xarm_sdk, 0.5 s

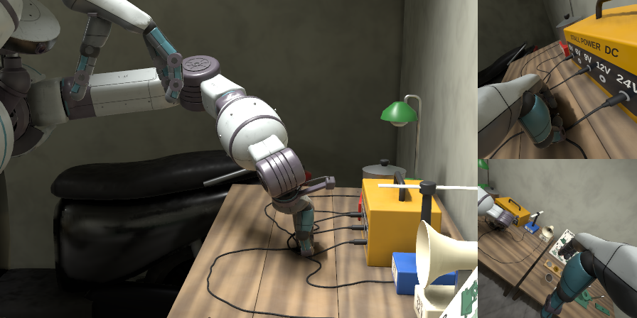R 494 -487 427, 0 0 -100, 100 0 0, 119, tips 21 -14 152, 30 130 154, 6 130 155. L 832 -32 -1, 18 -2 -98, -13 -99 0, 11, tips 25 -36 133, 26 -81 135, 9 -54 93. Base. Camera 659 -1546 558, 1 98 -22, 100 -1 0
right.set_servo_cartesian([494.3, -486.7, 427.4, -180.0, 0.0, 90.0])
right.set_gripper_position(850)
right.move_thumb(21.3, -13.6, 151.9)
right.move_index(29.9, 129.6, 153.6)
right.move_middle(5.7, 130.3, 154.5)
left.set_servo_cartesian([831.7, -31.7, -1.0, -179.8, -10.3, -7.4])
left.set_gripper_position(79)
left.move_thumb(24.6, -36.1, 133.4)
left.move_index(25.8, -81.3, 135.2)
left.move_middle(8.9, -53.9, 93.0)
base.move(0.0, 0.0, 0.0)

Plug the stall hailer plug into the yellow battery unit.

right.set_servo_cartesian([494.5, -486.3, 427.4, -180.0, 0.0, 90.0])
left.set_servo_cartesian([803.7, -27.6, -1.0, -179.8, -10.4, -7.4])
left.set_gripper_position(87)
left.move_thumb(23.5, -35.5, 133.8)
left.move_index(25.6, -81.9, 134.8)
left.move_middle(8.9, -53.9, 92.7)
